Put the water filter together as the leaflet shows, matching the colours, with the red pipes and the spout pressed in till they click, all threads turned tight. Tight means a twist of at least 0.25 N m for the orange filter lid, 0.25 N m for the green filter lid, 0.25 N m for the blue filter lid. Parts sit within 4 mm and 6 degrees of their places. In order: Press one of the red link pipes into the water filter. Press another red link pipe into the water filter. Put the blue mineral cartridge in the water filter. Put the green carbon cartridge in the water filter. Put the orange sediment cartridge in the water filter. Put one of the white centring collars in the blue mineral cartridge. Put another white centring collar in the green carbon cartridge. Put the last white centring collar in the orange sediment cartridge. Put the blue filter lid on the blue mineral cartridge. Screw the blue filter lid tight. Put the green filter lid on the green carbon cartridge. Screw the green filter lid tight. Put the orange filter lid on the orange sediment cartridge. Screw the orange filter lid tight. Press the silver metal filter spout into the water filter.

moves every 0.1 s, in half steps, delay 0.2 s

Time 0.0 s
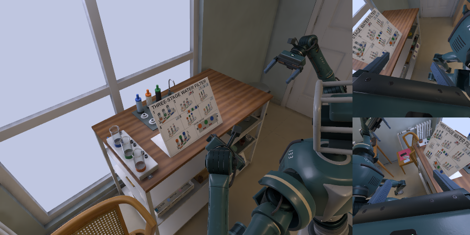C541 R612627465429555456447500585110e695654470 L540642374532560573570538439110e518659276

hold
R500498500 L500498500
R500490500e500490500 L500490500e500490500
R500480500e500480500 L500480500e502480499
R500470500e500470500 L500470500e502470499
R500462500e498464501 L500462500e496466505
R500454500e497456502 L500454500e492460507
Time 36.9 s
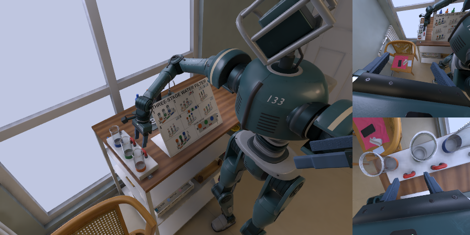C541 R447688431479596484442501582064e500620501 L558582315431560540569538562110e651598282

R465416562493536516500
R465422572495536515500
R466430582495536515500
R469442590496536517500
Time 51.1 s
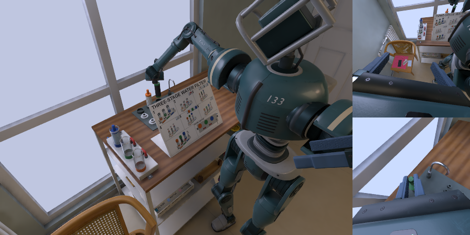C541 R463671555498564577600500503015e520585513 L558582315431560540569538562110e651598282

R489454399500466500500e531472500
R485460396500466500500
R481466394500466500500
R479468391500464500500
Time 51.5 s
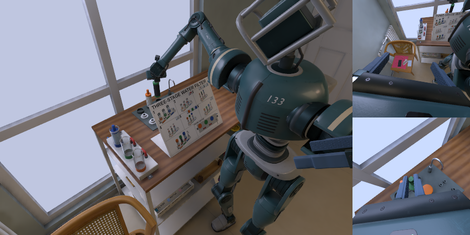C541 R463659535481564575597500524015e527575513 L558582315431560540569538562110e651598282

R477472392500464500500
R474476391500464500500
R473478389500464500500
R472480388500464500500
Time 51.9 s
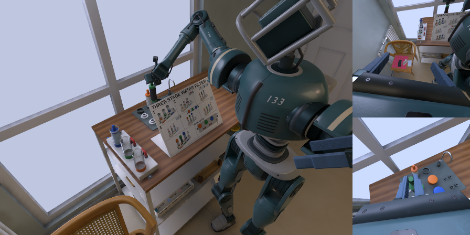C541 R459652513463564568588500548015e529574513 L558582315431560540569538562110e651598282

R471482389500464500500
R467484391500466500500
R466486389500464500500
R466488389500464500500
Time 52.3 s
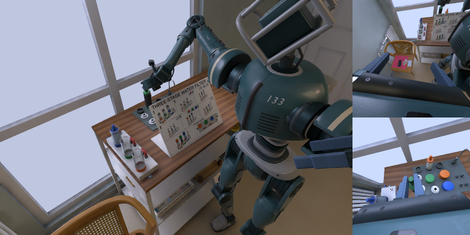C541 R453648489447564556572500569015e523580513 L558582315431560540569538562110e651598282

R464490390500464500500
R462492387498464501500
R459494389499466503500
R457496390501466502500
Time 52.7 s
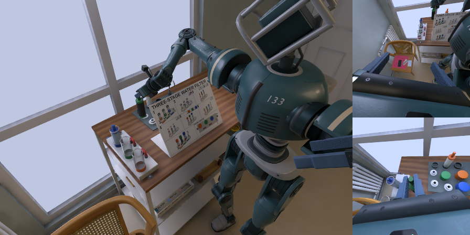C541 R446645466435564540552500585015e511595511 L558582315431560540569538562110e651598282

R454500392500464500500
R453504398500466500500e453560447
R454508415498474501500e461546449
R458510437498484501500
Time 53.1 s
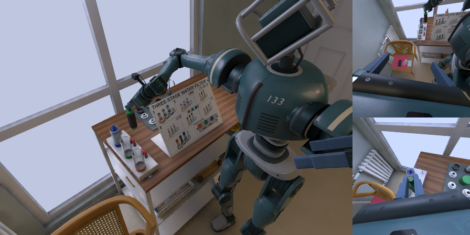C541 R437645442426564523529500596015e499616502 L558582315431560540569538562110e651598282

R475514468
R491516489
R500516500
R501516502
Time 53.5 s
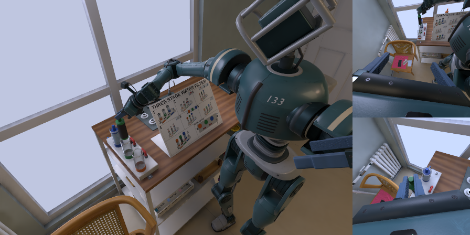C541 R429647429424564513517500599015e493624493 L558582315431560540569538562110e651598282

R501518502
R501518502
R501512502
hold
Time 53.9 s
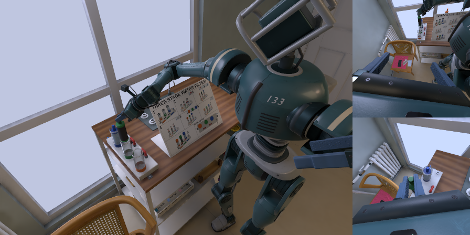C541 R429650429424564513517501599015e493625493 L558582315431560540569538562110e651598282

hold
hold
R500524500
R500550500
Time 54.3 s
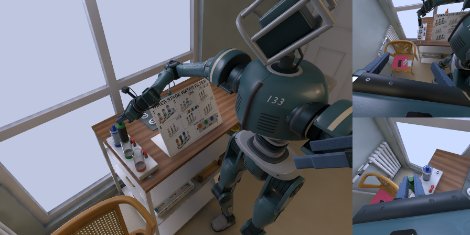C541 R429652429424564513517501599015e494625493 L558582315431560540569538562110e651598282

R500574500
R499580498e506516499
R501576497e493490497
R502560499e480464494
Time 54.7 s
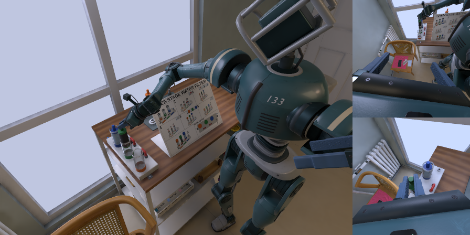C541 R429663429424564513517501599015e495628493 L558582315431560540569538562110e651598282

R501548502e474452493
R501538502e476460489
R501528502e482470490
R503518501e489482493
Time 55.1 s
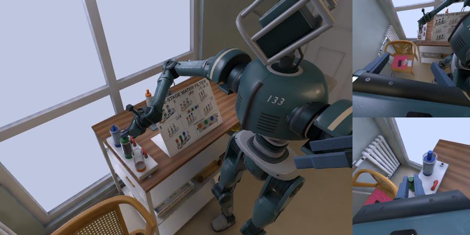C541 R429676428424563513517501599015e492623492 L558582315431560540569538562110e651598282

R503510501e494492494
hold
hold
hold
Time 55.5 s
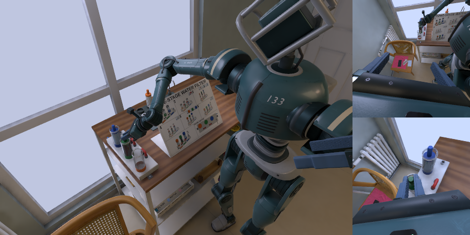C541 R429679429424564512517501599015e489618491 L558582315431560540569538562110e651598282

R500500500500500500510
R500500500500500500508
hold
hold
R500496500
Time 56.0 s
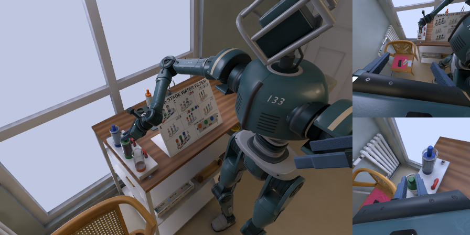C541 R429679429424564512517501599023e489618491 L558582315431560540569538562110e651598282

R500488500
R504480500
R520472497
R527458502500502500500
R520434521500506500500
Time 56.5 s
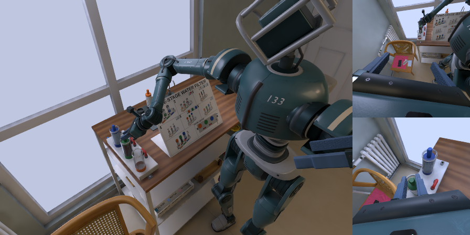C541 R429677429424564513517500599023e489618491 L558582315431560540569538562110e651598282

R511420545500510500500
R511420571500516500500
R515436588500520500518
R516454601502520499500
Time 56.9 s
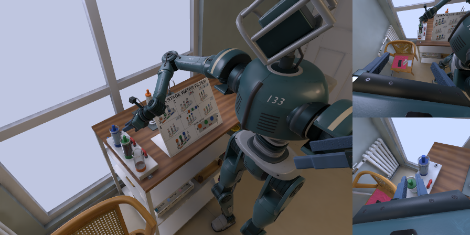C541 R433664433424564515520501598023e493613496 L558582315431560540569538562110e651598282

R516470608502520499500
R516484613500520500500
R520498615500520500500
R520508615500520500500
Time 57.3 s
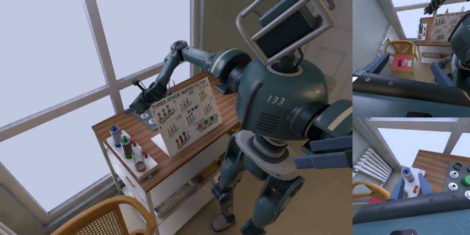C541 R436654453428564526534500594041e505604507 L558582315431560540569538562110e651598282

R518514612500520500500e567474529
R518518612500520500500
R519524610500520500500
R519530610500520500500
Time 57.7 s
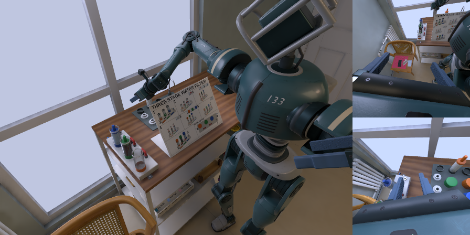C541 R440654478432564536547500588041e520597516 L558582315431560540569538562110e652598282

R518532609500520500500
R517536607500520500500
R519540606500520500500
R518544604500520500500
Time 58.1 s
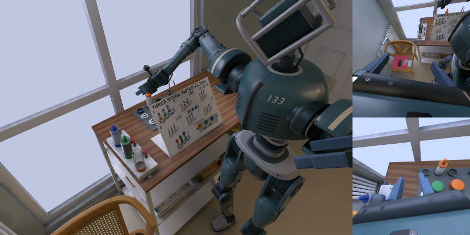C541 R444660501438564546560500580041e531592518 L558582315431560540569538562110e652598282

R519544602502520499500
R518548600502518499500
R516548587500516500500
R512540565500510500500
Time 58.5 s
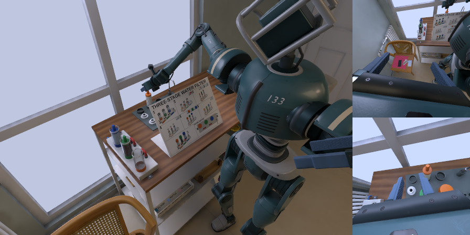C541 R448669523445564554571500571041e534590519 L558582315431560540569538562110e652598282

R508528542500506500500
R503512520
R500504504
hold
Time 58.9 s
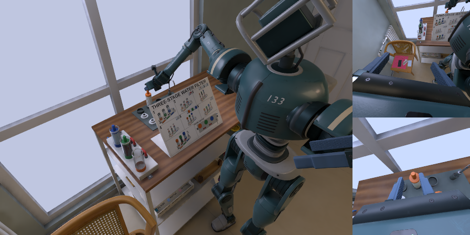C541 R450678538450564559576500565041e532591518 L558582315431560540569538562110e652598282

hold
R490516511
R480534522
R478540525
R483534522
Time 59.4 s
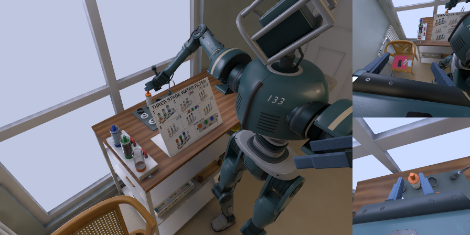C541 R450679539450564559576500565041e531592518 L558582315431560540569538562110e652598282

R491518512
R496506505
hold
R500500500500500500466
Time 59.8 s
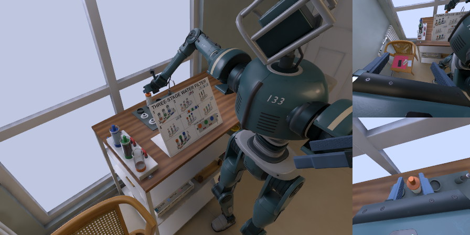C541 R446686543450564559576500565041e525596517 L558582315431560540569538562110e652598282

hold
hold
hold
hold
